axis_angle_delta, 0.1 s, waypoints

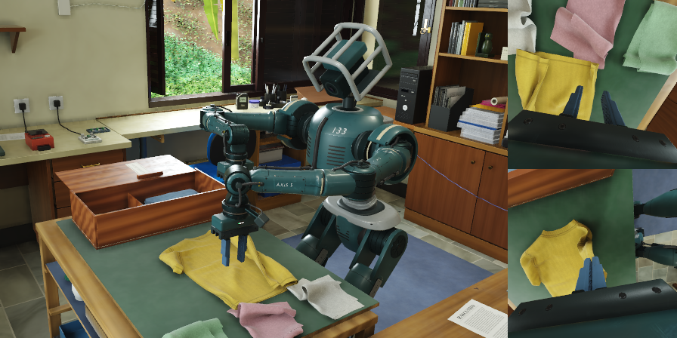R 407 -99 153, 4 1 -100, -100 1 -4, 2. L 615 215 143, 3 0 -100, 100 -1 3, 35. Base. Camera 1245 1151 764, -56 -76 -32, -81 58 3

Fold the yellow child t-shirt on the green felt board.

right position: -4.7 0.3 -0.1; rotation: -0.16 -0.99 0.05 1.4; gripper: 0.1
left position: 0.0 0.0 0.0; rotation: 0.41 0.91 -0.03 0.4
base: -0.1 0.0 0.0
